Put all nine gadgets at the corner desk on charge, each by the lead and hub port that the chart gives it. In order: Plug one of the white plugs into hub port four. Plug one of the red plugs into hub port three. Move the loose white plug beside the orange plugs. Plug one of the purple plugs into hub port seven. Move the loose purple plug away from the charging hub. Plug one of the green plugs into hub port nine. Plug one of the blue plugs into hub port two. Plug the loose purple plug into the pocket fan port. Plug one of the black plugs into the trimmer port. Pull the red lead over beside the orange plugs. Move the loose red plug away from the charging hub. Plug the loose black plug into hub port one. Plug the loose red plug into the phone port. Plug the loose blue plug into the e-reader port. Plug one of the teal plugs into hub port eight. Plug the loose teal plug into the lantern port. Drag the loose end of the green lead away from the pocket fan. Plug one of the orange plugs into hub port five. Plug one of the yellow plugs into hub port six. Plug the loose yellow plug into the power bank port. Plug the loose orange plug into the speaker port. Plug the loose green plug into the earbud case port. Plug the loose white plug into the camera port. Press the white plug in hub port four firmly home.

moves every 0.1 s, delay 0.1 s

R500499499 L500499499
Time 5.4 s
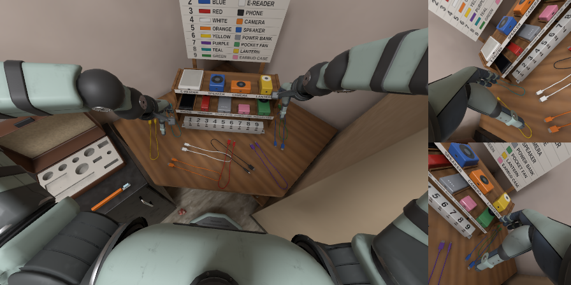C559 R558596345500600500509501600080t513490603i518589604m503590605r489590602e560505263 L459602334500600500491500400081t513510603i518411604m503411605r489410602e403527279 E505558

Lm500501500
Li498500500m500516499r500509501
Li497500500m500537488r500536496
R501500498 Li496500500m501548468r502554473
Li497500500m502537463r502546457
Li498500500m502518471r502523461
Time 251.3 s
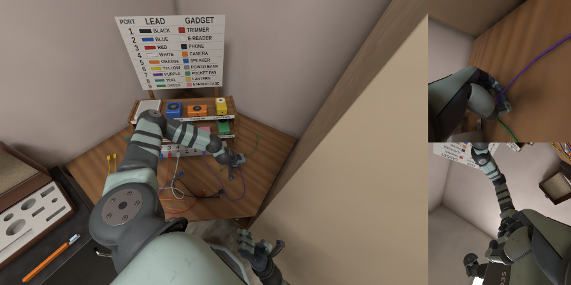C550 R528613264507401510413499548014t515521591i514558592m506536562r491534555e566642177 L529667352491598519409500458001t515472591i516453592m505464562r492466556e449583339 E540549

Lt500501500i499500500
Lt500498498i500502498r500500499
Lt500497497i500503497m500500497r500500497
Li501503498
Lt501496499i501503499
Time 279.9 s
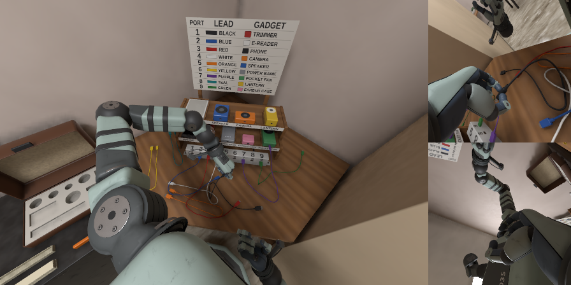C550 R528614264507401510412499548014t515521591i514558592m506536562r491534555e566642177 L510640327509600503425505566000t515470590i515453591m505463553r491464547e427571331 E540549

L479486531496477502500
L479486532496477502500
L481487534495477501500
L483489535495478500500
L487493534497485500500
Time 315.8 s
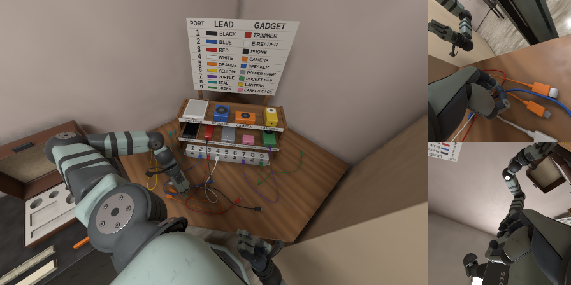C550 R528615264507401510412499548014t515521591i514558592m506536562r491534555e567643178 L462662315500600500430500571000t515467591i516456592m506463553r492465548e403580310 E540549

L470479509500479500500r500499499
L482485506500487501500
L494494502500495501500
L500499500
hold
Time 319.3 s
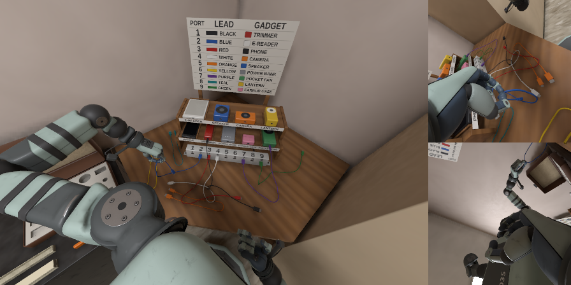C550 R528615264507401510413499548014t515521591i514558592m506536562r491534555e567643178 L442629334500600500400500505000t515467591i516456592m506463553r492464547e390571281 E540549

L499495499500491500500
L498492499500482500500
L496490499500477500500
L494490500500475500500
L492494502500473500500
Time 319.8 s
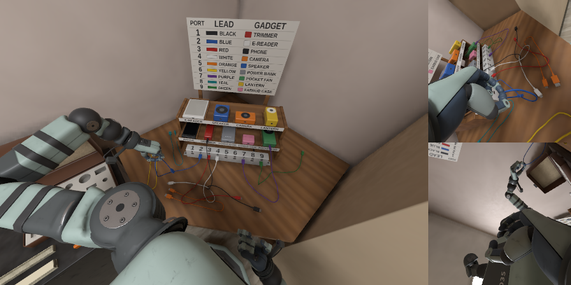C550 R528615264507401510413499548014t515521591i514558592m506536562r491534555e567643178 L441626334500600500402500480000t515467591i516456592m506463553r492464547e389573275 E540549

L490500504500472500500
L489508505500475500500
L490513504500481500500
L493513503500489500500
L496511501
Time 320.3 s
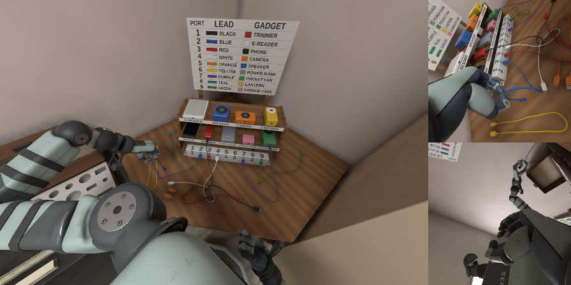C550 R528615264507401510413499548014t515521591i514558592m506536562r491534555e567643178 L435630336500600499419500441000t515467591i516457592m506463553r492464547e389578264 E540549

L498507500
hold
hold
hold
L501499499
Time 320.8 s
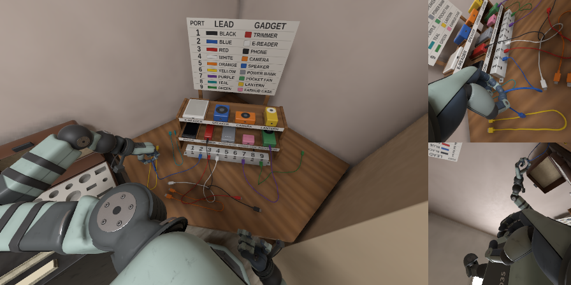C550 R528615264507401510413499548014t515521591i514558592m506536562r491534555e567643178 L434632336500600499420500440000t515467591i516457592m506463553r492464547e389579263 E540549

hold
L502499500
hold
hold
hold
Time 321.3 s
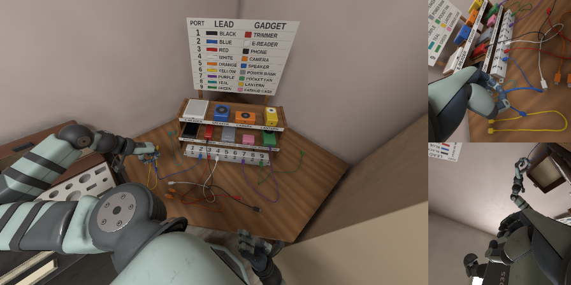C550 R528615264507401510413499548014t515521591i514558592m506536562r491534555e567643178 L434632337500600499420500440000t515467591i516457592m506463553r492464547e389579263 E540549

L506497498500501500500
L513495496500504500500
L519496494500507500500
L520498493500508500500
L517504492500508500500
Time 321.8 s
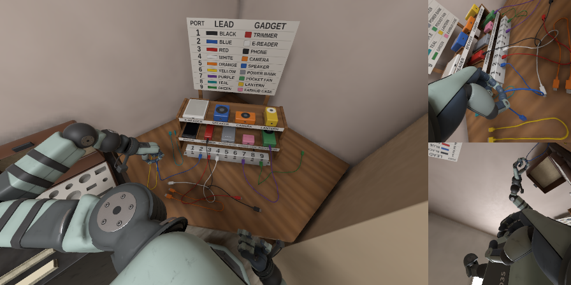C550 R528615264507401510413499548014t515521591i514558592m506536562r491534555e567643178 L440631335500600499416500446000t515467591i516457592m506463553r492464547e389578265 E540549

L512510492500508500500
L506516490500508500500
L501520488501507499500
L496524484501507499500
L494526480500507500500
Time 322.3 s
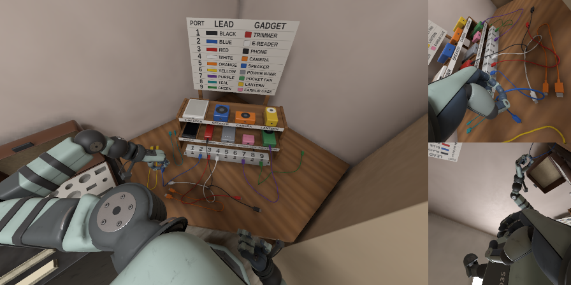C550 R528615264507401510413499548014t515521591i514558592m506536562r491534555e567643178 L444639330500600500409500458000t515467591i516457592m506463553r492464547e389580266 E540549

L493526478500508500500
L493528477500508500500
L493529477500508500500
L493529478500508500500e500494495
L494528481500506500500e499487501
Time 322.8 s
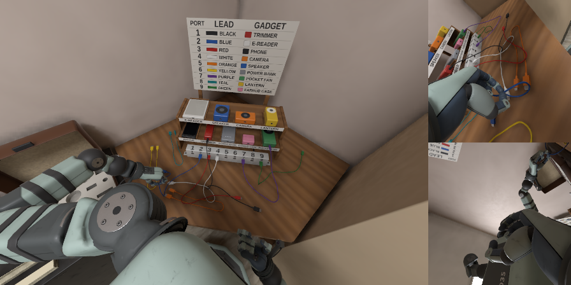C550 R528615264507401510413499548014t515521591i514558592m506536562r491534555e567643178 L440654319500600499404500472000t515467591i516456592m506463553r492464547e390582259 E540549

L495527484500505500500e499485507
L497522488500504500500e498488511
L498516492e498490511
L499508496e500493507
hold
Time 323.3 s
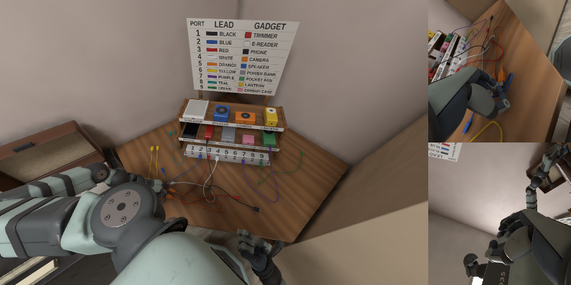C550 R528615264507401510413499548014t515521591i514558592m506536562r491534555e567643178 L437666312500600499402500479000t515467591i516456592m506463553r492464547e389576263 E540549

hold
L501499500
hold
hold
L501500500
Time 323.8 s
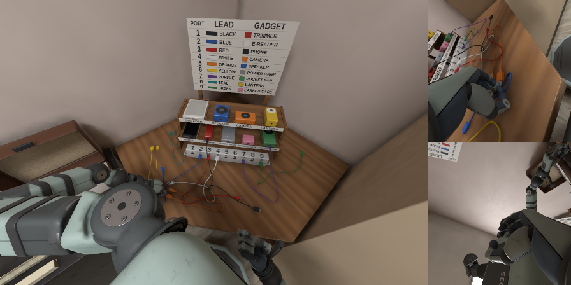C550 R528615264507401510413499548014t515521591i514558592m506536562r491534555e567643178 L437666312500600499402500479000t515467591i516456592m506463553r492464547e389575263 E540549

hold
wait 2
L500500499t501490494i502509494r500500501
L500501499t500493496i501505496m500500502r500501504e499496503
Lt500501499i500497499m500501508r500502506e500494505
L501500499t500506499i499492499r500500506
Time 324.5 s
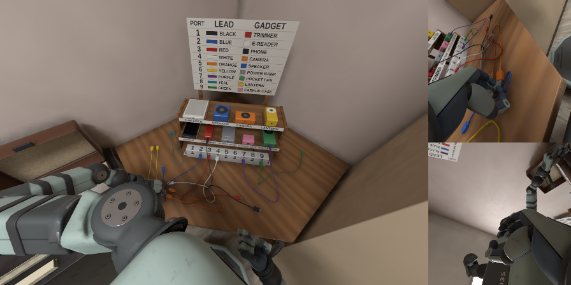C550 R528614264507401510412499548014t515521591i514558592m506536562r491534555e567642178 L437667312500600499402500479000t515467591i516456592m506463554r492464549e389574264 E540549

Lt500507500i499491500m500500504r500501505
Lt500506500i499493500m500500502
Lt500502500i500497500m500500502
Lt500501500
hold
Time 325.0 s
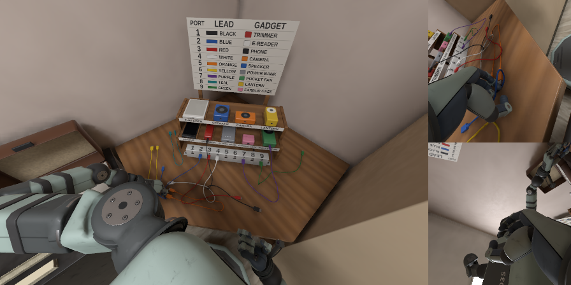C550 R528614264507401510413499548014t515521591i514558592m506536562r491534555e567643178 L437667313500600499402500479006t515474590i515447591m506464561r492466555e389573265 E540549

L501497499t500501500i500499500e499493502
L501491499e500490500
L501484499t500502500
L500475499
L502469499500502500500t500502500i499498500
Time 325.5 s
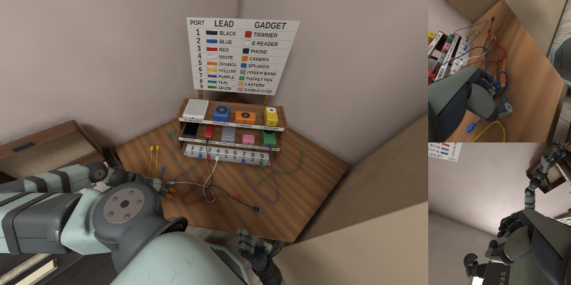C550 R528614264507401510412499548014t515521591i514558592m506536562r491534555e567643178 L437662312500600499402500479008t514475590i515446591m506464562r492466555e389570264 E540549

L512472499500509500500t500504500i499496500
L524479499500518500500
L535483499500525500500
L541484499500528500500t500501500
L545487498500529500500
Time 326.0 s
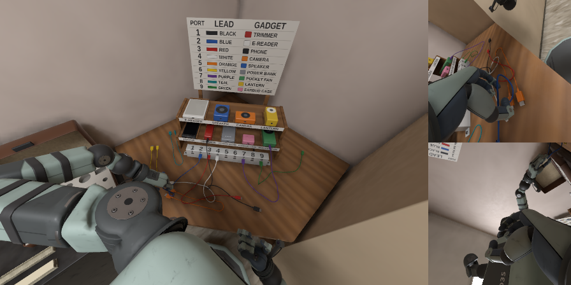C550 R528614264507401510413499548014t515521591i514558592m506536562r491534555e567643178 L449649313500600499400500507014t514479590i514442591m506464562r492466555e390563271 E540549

L546492498500530500500
L547497498501530500500
L547499498501530500500
L547500498500530500500
L547501499500530500500
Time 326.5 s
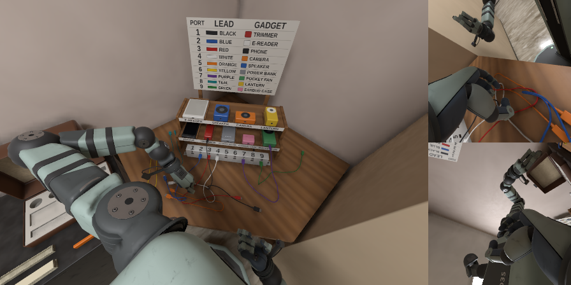C550 R528614264507401510413499548014t515521591i514558592m506536562r491534555e567643177 L473647312500600500418500558014t514479590i514442591m506464562r492466555e398570302 E540549

L548501499501530500500
L548501499501530500500
L548501498500530500500
L548501498500529500500
L547503497500530500500e580496530
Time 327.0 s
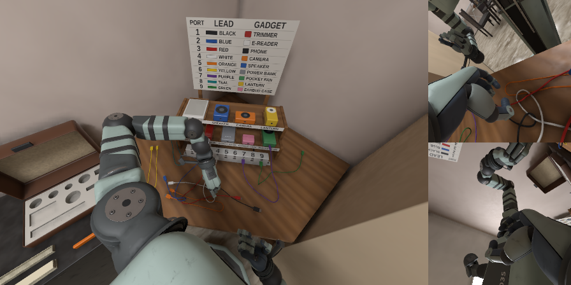C550 R528614264507401510413499548014t515521591i514558592m506536562r491534555e566642177 L499648312500600499461500592014t514479590i514442591m506464562r492466555e428581331 E540549

L546506497500529500500e581486520
L543510499501527500500e579481509
L539514498501526500500e577479502
L535516499500519500500e568478494
L532518499500509500500e553487490
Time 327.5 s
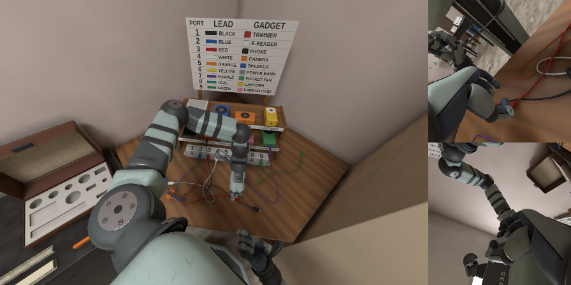C550 R528614264507401510413499548014t515521591i514558592m506536562r491534555e566642177 L521653311499600500510500600014t514479590i514442591m506464562r492466555e468574340 E540549

L522513499e532495491
L509506499e512502497
Le502501500
L498500499
Re499505499
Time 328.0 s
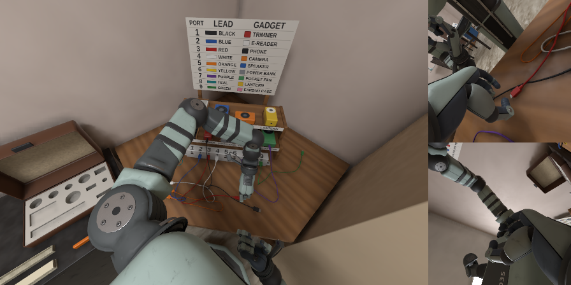C550 R528615264507401510413499548014t515521591i514558592m506536562r491534555e566643177 L529658311500600500514500599014t514479590i514442591m506464562r492466555e483572337 E540549

L497506498500502500500t500499500i500501500e502502500
L493515498500506499500e508496497
L492520498501506499500e511495496
L495520499e509502498
L498516499e507506498
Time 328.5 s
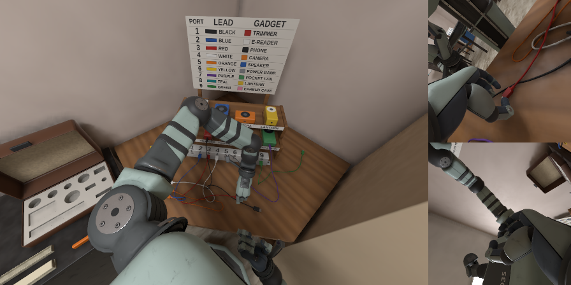C550 R528613264507401510412499548014t515521591i514558592m506536562r491534555e566642177 L527663311500600501520499598013t514478590i514443591m506464562r492466555e485569337 E540549

L500511499e506504499
L500506499t500497500i500504500
L500502500t500496500
Lt500496500i500504501
Lt500497500i500499501
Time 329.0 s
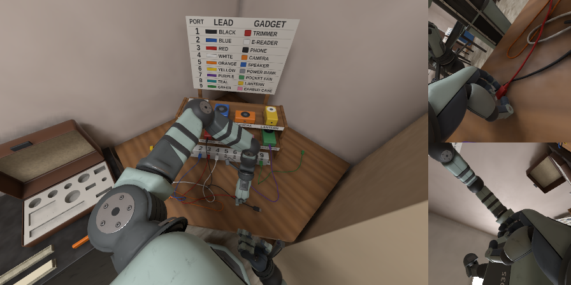C550 R528613264507401510412499548014t515521591i514558592m506536562r491534555e566642177 L527667311500600500520499598009t514476590i515445591m506464562r492466555e488571336 E540549

Lt500498500
Lt500498500
L499501500500500500500t500498500
Lt500498500
Lt500498500
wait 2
Lt500498500
hold
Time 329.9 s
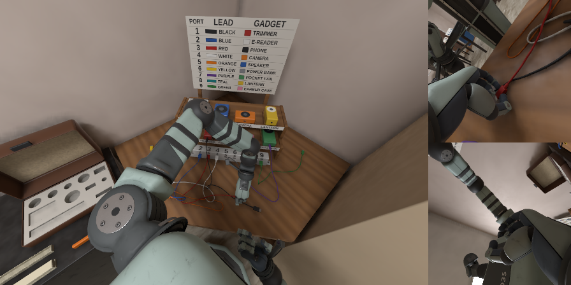C550 R528613264507401510413499548014t515521591i514558592m506536562r491534555e566642177 L527667311500600500520500598005t515471590i515445591m506464562r492466555e488571336 E540549

Lt500498500
Lt500498500
Lt500498500
Lt500498500
Lt500501499i500501500
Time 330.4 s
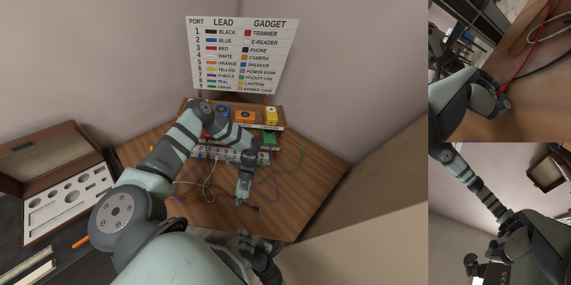C550 R528613264507401510413499548014t515521591i514558592m506536562r491534555e566642177 L527667311500600500520500598003t515469591i515445591m506464562r492466555e488571336 E540549

Lt500499498i500503500m500500498r500500498
Lm500500497
Lr500500498
Lm500500497r500500498
Lm500500497r500500498
